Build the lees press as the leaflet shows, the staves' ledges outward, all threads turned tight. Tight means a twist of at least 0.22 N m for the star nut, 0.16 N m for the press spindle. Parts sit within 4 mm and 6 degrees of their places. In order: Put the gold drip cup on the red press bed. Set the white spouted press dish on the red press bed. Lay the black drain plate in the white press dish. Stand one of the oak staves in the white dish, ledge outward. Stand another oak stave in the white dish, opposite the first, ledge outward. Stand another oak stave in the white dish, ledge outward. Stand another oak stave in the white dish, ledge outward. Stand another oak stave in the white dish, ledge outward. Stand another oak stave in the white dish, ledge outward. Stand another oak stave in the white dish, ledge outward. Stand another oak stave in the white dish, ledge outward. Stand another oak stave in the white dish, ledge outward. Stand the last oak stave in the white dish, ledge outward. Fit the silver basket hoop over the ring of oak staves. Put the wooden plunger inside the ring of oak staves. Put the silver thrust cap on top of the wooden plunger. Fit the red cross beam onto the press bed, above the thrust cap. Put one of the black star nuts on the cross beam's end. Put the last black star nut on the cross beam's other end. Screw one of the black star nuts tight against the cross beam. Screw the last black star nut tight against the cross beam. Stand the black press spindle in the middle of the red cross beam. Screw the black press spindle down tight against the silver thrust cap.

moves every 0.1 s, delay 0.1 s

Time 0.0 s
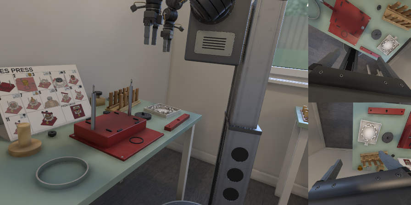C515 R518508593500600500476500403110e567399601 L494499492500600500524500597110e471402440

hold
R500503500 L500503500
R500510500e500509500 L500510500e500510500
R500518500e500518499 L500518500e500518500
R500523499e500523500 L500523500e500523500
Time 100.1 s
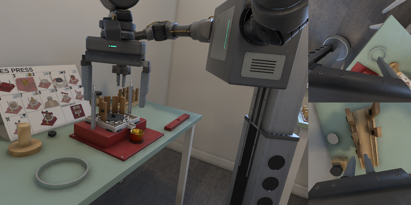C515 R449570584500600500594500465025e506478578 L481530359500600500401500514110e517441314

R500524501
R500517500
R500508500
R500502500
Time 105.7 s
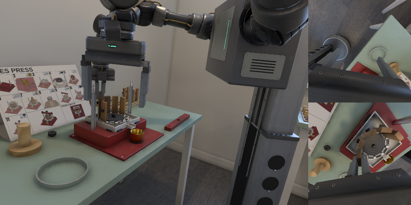C515 R446560466500600499592500540011e482463510 L481530359500600500401500514110e517441314

R500505501
R501507500
R501509500
R500510500
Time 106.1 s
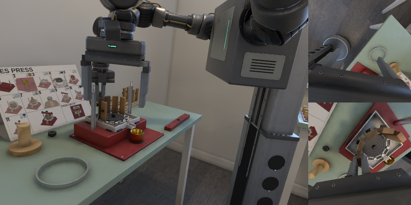C515 R446562466500600500592500540011e482465509 L481530359500600500401500514110e517441314

R500510500
hold
hold
hold
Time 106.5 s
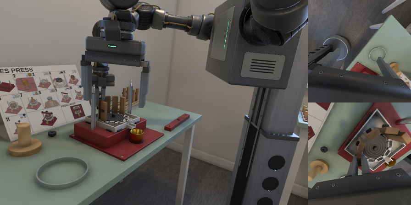C515 R446566466500600500592500540011e481468509 L481530359500600500401500514110e517441314

R500500500500500500514
hold
hold
hold
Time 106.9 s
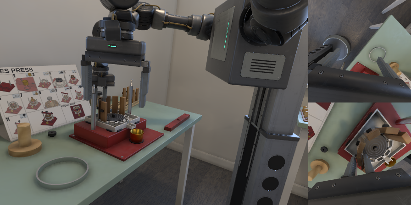C515 R446566466500600500592500540025e481468509 L481530359500600500401500514110e517441314

R500496501
R500490501
R500481501
R501472501500501500500
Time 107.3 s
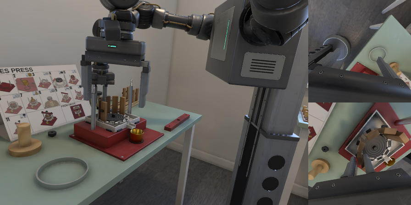C515 R446563467500600500592500540025e481466509 L481530359500600500401500514110e517441314

R502468506500504500500
R504472516500507500500
R506480526500508500500e505481527
R508489533500507500500
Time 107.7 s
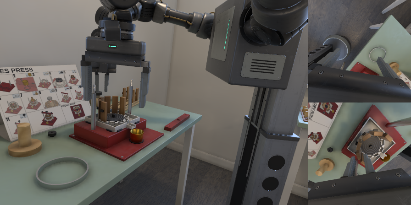C515 R447551471500600500594500533025e482458514 L481530358500600500401500514110e517441314

R509497537500507499500
R510503540500507499500
R510507544500507500500
R512508552500508500500
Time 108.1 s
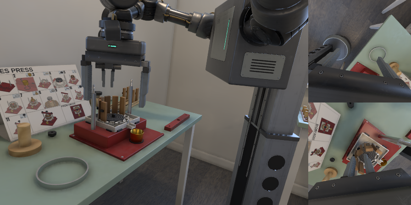C515 R450550487500600500597500523025e485455530 L481530359500600500401500514110e517441314

R514509558500510500500
R515509560500510500500e519503548
R515510560500510499500e521502545
R514509559500509499500
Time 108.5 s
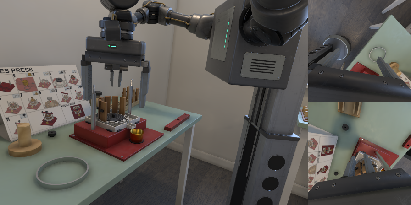C515 R455554512500600499600500510025e491457551 L481530359500600500401500514110e517441314

R514509559501509500500
R514509559501510500500
R514509559500510500500
R514509560500510500500
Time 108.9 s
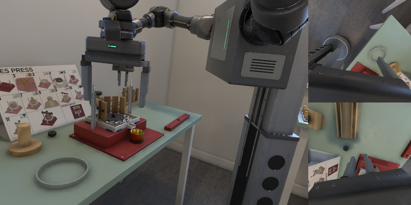C515 R460558537500600500600500495025e501460569 L481530359500600500401500514110e517441314

R514509558500509500500
R514509558500509500500
R514509559501510500500
R514509560501510500500
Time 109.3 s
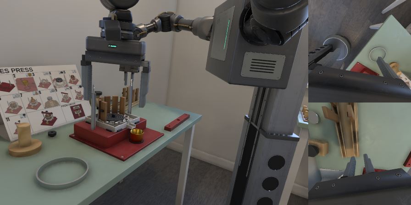C515 R465562563500600499598500481025e513464584 L481530359500600500401500514110e517441314

R513508555500509500500
R512508550500508500500e521513515
R509506539501507500500e517513512
R506504526501505500500e509508506
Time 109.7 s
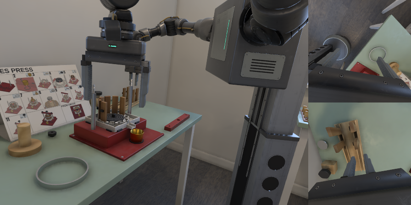C515 R470565583500600499595500470025e524468593 L481530359500600500401500514110e517441314

R502501514
R501500505
hold
hold
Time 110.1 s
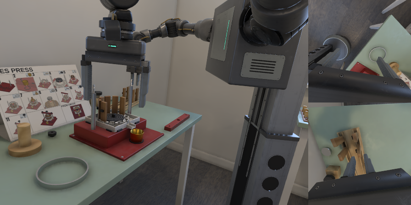C515 R471566591500600500594500466025e526470594 L481530359500600500401500514110e517441314

hold
hold
R499507500
R499514500500501500500
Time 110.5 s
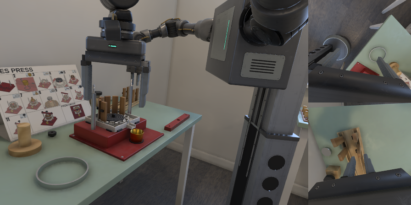C515 R471566591500600500594500466025e526470594 L481530359500600500401500514110e517441314

R499521500
R499525500
R499524500
R500518500
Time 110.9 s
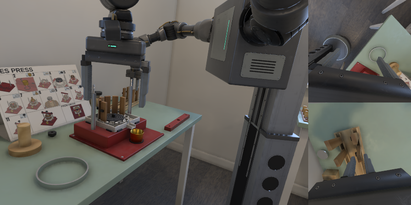C515 R471574591500600500594500465025e524475593 L481530359500600500401500514110e517441314

R500509500
hold
hold
hold
